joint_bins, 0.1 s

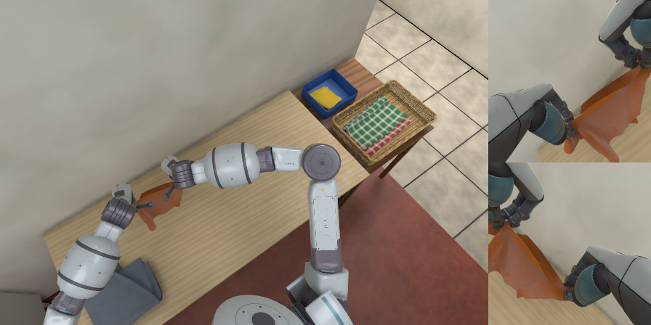R joints 158 31 -115 102 84 -66 62, 785 -49 353, 2 -11 -99, 99 14 0, 0, tips 21 49 154, 31 64 155, 6 58 153. L joints 145 46 -96 104 75 -78 49, 788 169 358, 2 14 -99, -99 14 0, 0, tips 22 -50 153, 30 -66 155, 5 -60 154. Torso joints 379. Base. Camera 203 -25 1500, 38 -22 -90, -57 -82 -4

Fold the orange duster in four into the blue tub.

128 128 128 128 128 128 128 1 128 128 128 128 128 128 128 128 128 128 128 128 128 128 128 128 1 128 128 128 128 128 128 128 128 128 128 128 128 128
